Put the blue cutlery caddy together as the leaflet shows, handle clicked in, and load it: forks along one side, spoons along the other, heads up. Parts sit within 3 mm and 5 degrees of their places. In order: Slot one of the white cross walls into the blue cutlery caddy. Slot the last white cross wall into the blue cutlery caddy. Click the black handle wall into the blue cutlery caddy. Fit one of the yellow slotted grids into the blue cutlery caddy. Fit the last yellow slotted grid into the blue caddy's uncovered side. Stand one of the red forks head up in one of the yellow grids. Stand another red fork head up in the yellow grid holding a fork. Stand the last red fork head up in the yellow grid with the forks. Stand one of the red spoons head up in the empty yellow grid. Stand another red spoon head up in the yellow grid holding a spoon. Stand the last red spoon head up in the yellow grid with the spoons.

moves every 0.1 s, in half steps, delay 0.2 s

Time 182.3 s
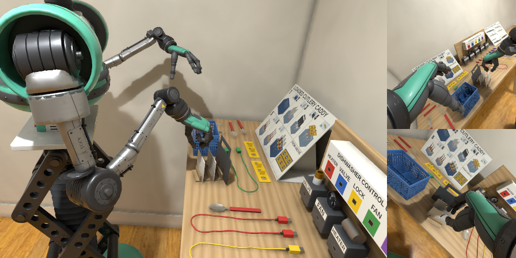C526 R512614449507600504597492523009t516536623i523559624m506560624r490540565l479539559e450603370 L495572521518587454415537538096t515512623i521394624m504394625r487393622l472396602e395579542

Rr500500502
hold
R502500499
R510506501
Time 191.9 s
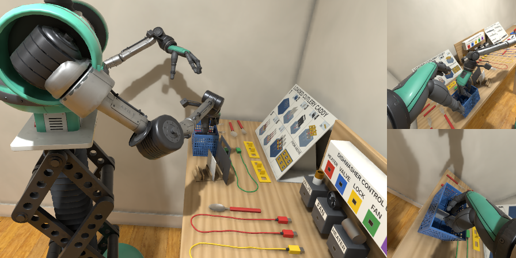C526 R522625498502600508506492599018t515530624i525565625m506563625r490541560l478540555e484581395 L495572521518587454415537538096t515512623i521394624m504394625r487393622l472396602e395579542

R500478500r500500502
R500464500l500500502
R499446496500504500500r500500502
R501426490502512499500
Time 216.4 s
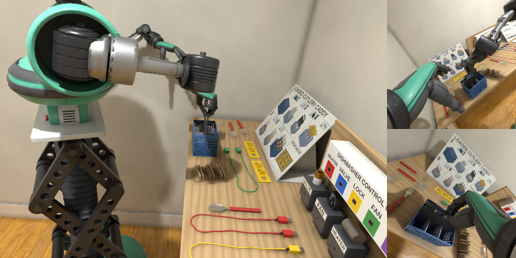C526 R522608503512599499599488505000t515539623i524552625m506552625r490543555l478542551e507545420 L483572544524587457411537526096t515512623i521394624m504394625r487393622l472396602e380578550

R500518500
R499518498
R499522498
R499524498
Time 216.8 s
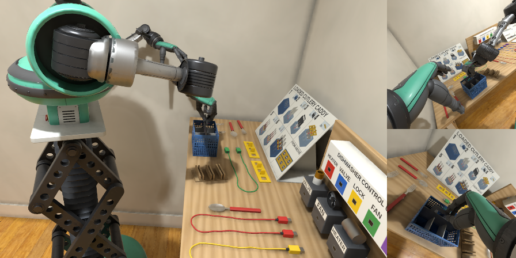C526 R522613504512599499599488505000t515539623i524552625m506551625r490543555l478542551e506549421 L482572544524587457411537526096t515512623i521394624m504394625r487393622l472396602e380578550

R500518500t506538478m498481488
R500510500
R500502500
R500494500
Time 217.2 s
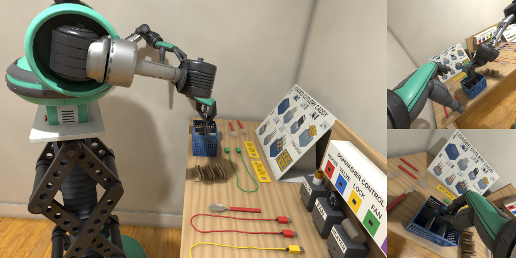C526 R522613504513599500599487504000t515539623i524552625m506552625r490543555l478542551e506549421 L482572544525587458411538526096t515512623i521394624m504394625r487393622l472396602e380579550

R500490500
R500488500
R499488498
hold
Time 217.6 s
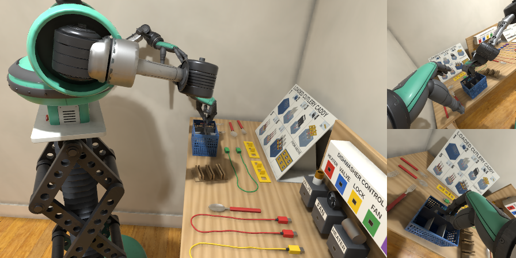C526 R522612504512599499599488505000t515539623i524552625m506552625r490543555l478542551e506549421 L483572545524587457411537525096t515512623i521394624m504394625r487393622l472396602e380579550

hold
hold
hold
R500498500
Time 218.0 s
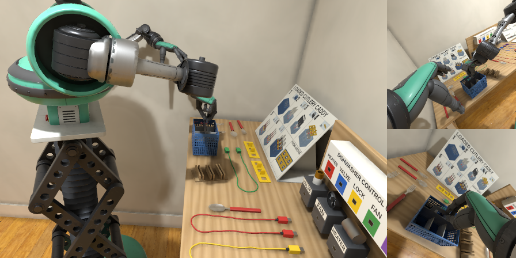C526 R522611503512599499599488505000t515539623i524552625m506552625r490543555l478542551e506548420 L483572544524587457411537526096t515512623i521394624m504394625r487393622l472396602e380579550

Re501492502
hold
hold
hold
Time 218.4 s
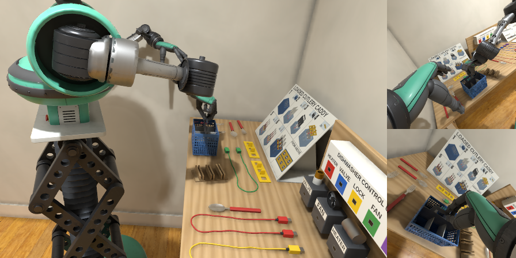C526 R522611503512599499599488505000t515539623i524552625m506552625r490543555l478542551e506548420 L483572544524587457411537526096t515512623i521394624m504394625r487393622l472396602e380579550

hold
hold
R500502500
R500504500
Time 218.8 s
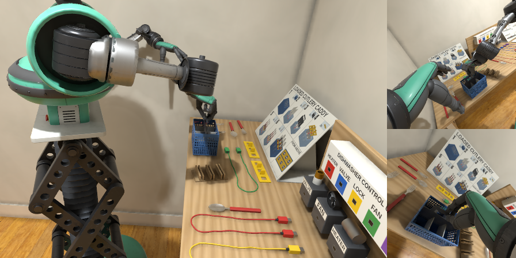C526 R522611503512599499599488505000t515539623i524552625m506552625r490543555l478542551e506547421 L483572544524587457411537526096t515512623i521394624m504394625r487393622l472396602e380579550

R499506498
R499506498
hold
R500500500
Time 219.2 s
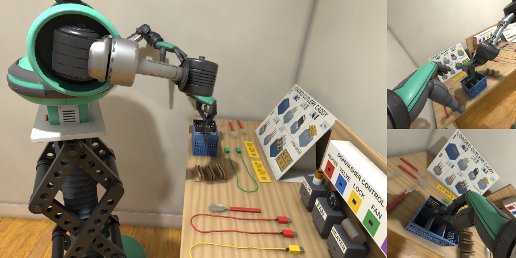C526 R522612503512599499599488505000t515539623i524552625m506552625r490543555l478542551e506548421 L483572544524587457411537526096t515512623i521394624m504394625r487393622l472396602e380579550

hold
hold
Rt502521491i497490495m499490494
Rt500499500i500499500m500499500
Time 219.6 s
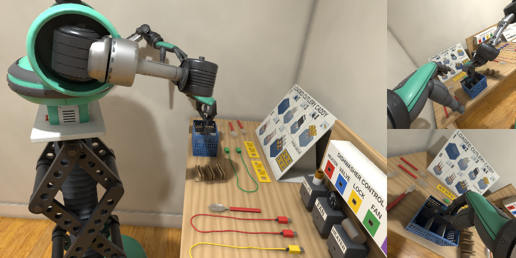C526 R522613503512599499599488505000t515539623i524552625m506552625r490543555l478542551e506548421 L482572544524587457411537526096t515512623i521394624m504394625r487393622l472396602e380579550

Ri500501500m500501500
Rt500499500i500501500m500501500
Rt500499499i500502499m500502499
Rt500498500i500503500m500503500
Rt500492500i501510500m500511500r500499504l501498503
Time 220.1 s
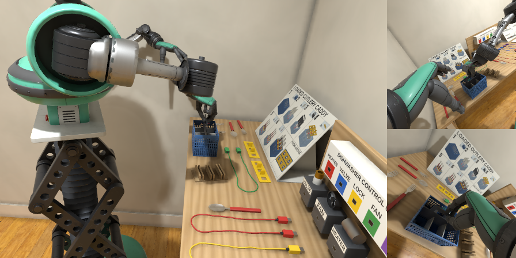C526 R522613503512599499599488505002t515537624i524554625m507553626r490543555l478542551e506548421 L483572544524587457411537526096t515512623i521394624m504394625r487393622l472396602e380579550

Rt500488501i500513500m499513500l500499503
Rt500492501r500498507l501498506
Rr500499504l500499503
hold
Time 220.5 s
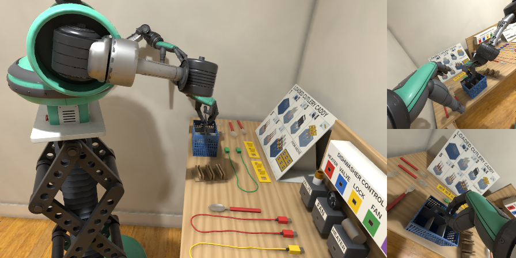C526 R522613503512599499599488505018t515530624i524562625m507563625r490542558l478541553e506548421 L482572544524587457411537526096t515512623i521394624m504394625r487393622l472396602e380579550

Rr500500502l500500502
R500498500
R500494500r500500502
R500484500r500500502l501500502
R500474500r500500502
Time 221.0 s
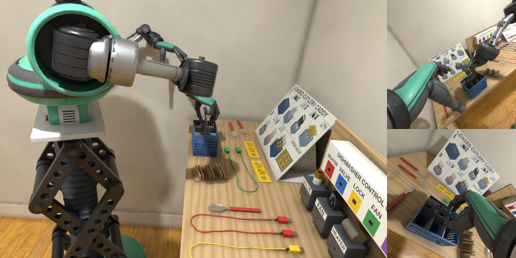C526 R522613503512599499599488505027t515526625i524568625m506568625r490541564l478540558e506548421 L482572544524587457411537526096t515512623i521394624m504394625r487393622l472396602e380579550

R500462500
R500454500l500499501
R500454500
R499464498
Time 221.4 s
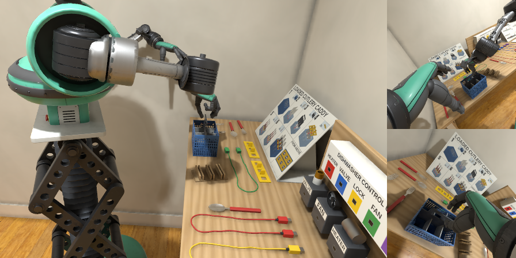C526 R522607504512599499599488505027t515526625i524568625m506568625r490541566l479540559e507546420 L483572544524587457411537526096t515512623i521394624m504394625r487393622l472396602e380579550

R500478500
R500490500
R500498500e501492502
hold
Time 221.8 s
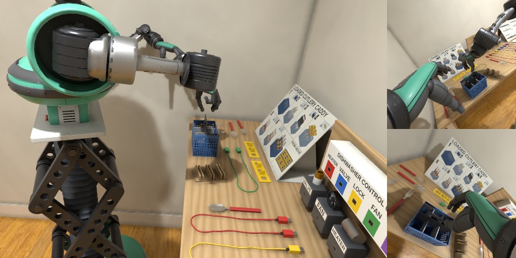C526 R522600503512599499599488505027t515526625i524568625m506568625r490541566l478539560e508543419 L482572544524587457411537526096t515512623i521394624m504394625r487393622l472396602e380579550

hold
hold
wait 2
Rt500496501i499506502m500496498
Rt500485502i497518503m499484486
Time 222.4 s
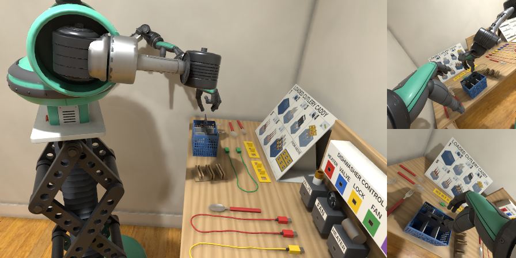C526 R522600503512599499599488505027t515526625i524568625m506568625r490541566l478539560e508542420 L482572544524587457411537526096t515512623i521394624m504394625r487393622l472396602e380579550

Rt500472501i495528501m499477469
Rt500468498i495530497m500482458
Rt500476496i494520496m501492466
Rm501498484
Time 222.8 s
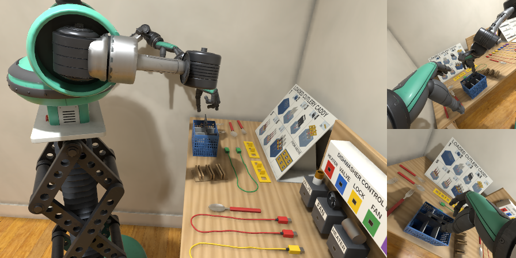C526 R522600503512599499599488505048t515505627i520591628m505547602r490541566l478539560e508542420 L483572544524587457411537526096t515512623i521394624m504394625r487393622l472396602e380579550

Rm501499494
Rm500500497
R502496499t500507502i499498501
R509484499501496504500t500513502i499492502
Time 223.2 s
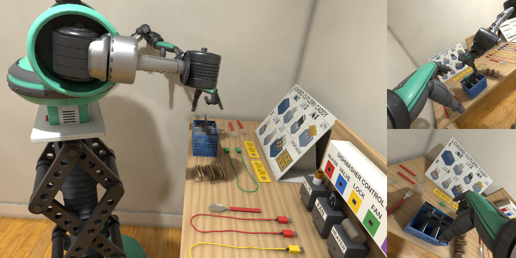C526 R522600503512599499599488505071t515488623i515605624m506543576r490541566l478539560e508542420 L482572544524587457411537526096t515512623i521394624m504394625r487393622l472396602e380579550

R519470497502494511500t501515501i500489501
R541450490503486519500t500510500i500487501
R560436482503478527500t500507501i500489501m500500499r500500499l501501499
R577442469502468525500t499500500i500500499m500501500r500499500
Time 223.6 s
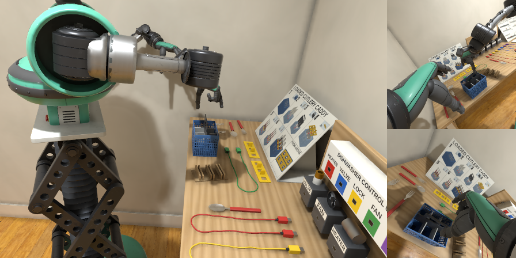C526 R525596503507600500599493508052t515502625i515595626m506543575r490541566l478539560e509541418 L482572544524587457411537526096t515512623i521394624m504394625r487393622l472396602e380579550

R585462454500458522500t500503500i500499500
R584492443496450512500t501519499i501485500m500500498r500500499l500500499e511494421
R581516438495446503500t500498499i500499500m501500500r500501500l500499501e506502425
R574540435494444494500t500503500i500495500l500499500e501516428
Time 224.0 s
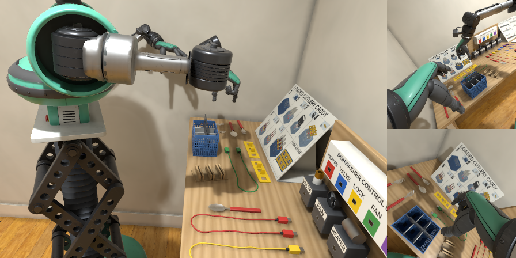C526 R540587496490600500594509532046t515506625i515590626m506544574r490540566l479540559e512537405 L483572544524587457411537525096t515512623i521394624m504394625r487393622l472396602e380579550

R567558435494442487500t500490499i500508499m500500501r500500501l500500501e498524435
R559570437493440478500e495526441
R555574438493440474500
R550576441491440472500i500502500
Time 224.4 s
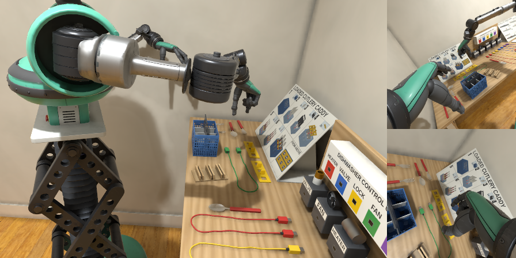C526 R555595483497600492575507566042t515508625i515586626m506544574r490540566l479539560e513540391 L483572544524587457411537525096t515512623i521394624m504394625r487393622l472396602e380579550

R544580447492442469500
R539578453493442467500
R535578455493442467500
R534574461493444467500
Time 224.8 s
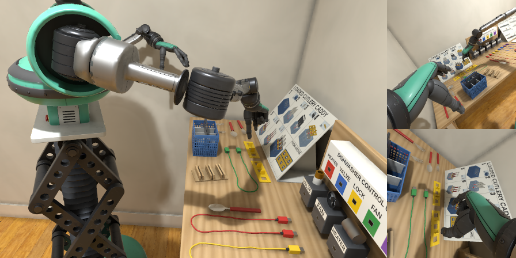C526 R566611472521597490543500590047t515505624i515589625m506544574r490540566l479539560e511545381 L483572544524587457411537526096t515512623i521394624m504394625r487393622l472396602e380579550

R530568466494448468500
R522550476495460474500e495514496
R513534484498474482500e496508498
R507514493498486489500
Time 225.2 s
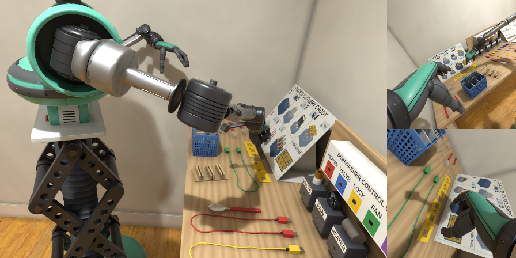C526 R573625464545589498506499600047t515505624i515589625m506544574r490540566l479539560e509551377 L483572544524587457411537526096t515512623i521394624m504394625r487393622l472396602e380579550

R502506496
hold
hold
hold
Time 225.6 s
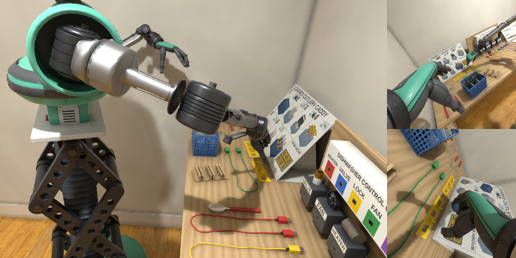C526 R575629463550586501497500600047t515505624i515589625m506544574r490540566l479539560e508552376 L482572544524587457411537526096t515512623i521394624m504394625r487393622l472396602e380578550

R498498501
hold
R498498501
hold
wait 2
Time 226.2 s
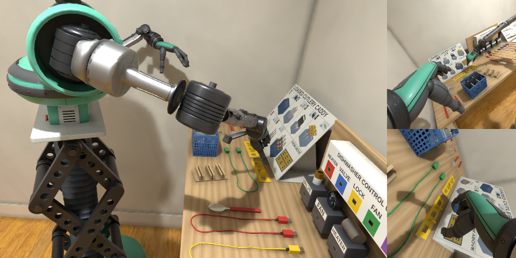C526 R575628463550586501497500600047t515505624i515589625m506544574r490540566l479539560e508552376 L482572544524587457411537526096t515512623i521394624m504394625r487393622l472396602e380579550

R500510500
R502524499
R502540499
R502546499501500502500
R502544499
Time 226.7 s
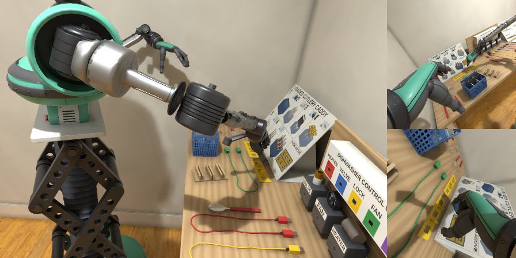C526 R575632463550587501497500600047t515505624i515589625m506544574r490540566l479539560e508553377 L482572544524587457411537526096t515512623i521394624m504394625r487393622l472396602e380578550

R501538497
R500528500
R500518500
hold
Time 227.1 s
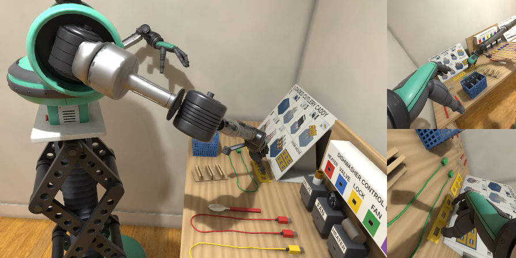C526 R575640463549587501497500600047t515505624i515589625m506544574r490540566l479539560e507558380 L483572544524587457411537526096t515512623i521394624m504394625r487393622l472396602e380579550

hold
hold
Rt500507501i500495500
hold
Ri500495500
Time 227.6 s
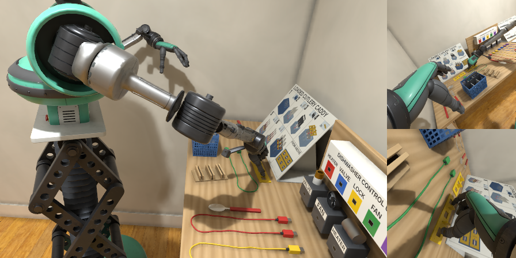C526 R575642463550587501497500600047t515505624i515589625m506544574r490540566l479539560e507560381 L483572544524587457411537526096t515512623i521394624m504394625r487393622l472396602e380578550

Ri500495500
Rt500502500i500495500
Ri500495500
Rt500502500i500495500
